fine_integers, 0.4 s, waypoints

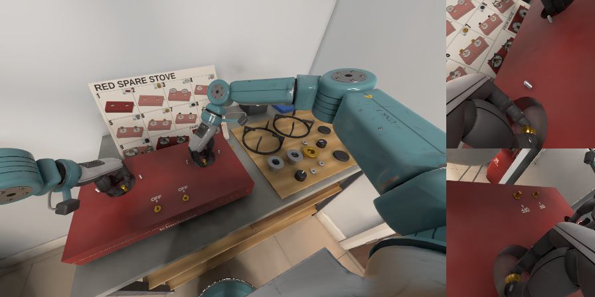R 505 -97 880, 0 -1 -100, -38 92 -1, 1, tips 14 35 124, 17 59 125, 7 44 67. L 501 153 881, -1 1 -100, -76 65 1, 1, tips 15 -35 124, 17 -59 126, 6 -44 68. Base. Head -23 46. Camera 180 -31 1273, 64 -27 -72, -39 -92 0
50466,-9715,88049,6139,-30801,176,90,1439,3542,12431,1666,5874,12545,678,4389,6667,50096,15321,88060,13090,-28532,-136,112,1545,-3510,12392,1683,-5872,12590,650,-4371,6765,0,0,0,-3980,7992

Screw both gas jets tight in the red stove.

50583,-9750,88119,-2393,-31337,4,0,1748,4877,12009,1838,4517,12063,678,4391,6323,50213,15306,88058,5297,-30896,-88,0,1622,-4735,11996,1871,-4344,12045,650,-4373,6420,-6,-7,0,-3957,7996
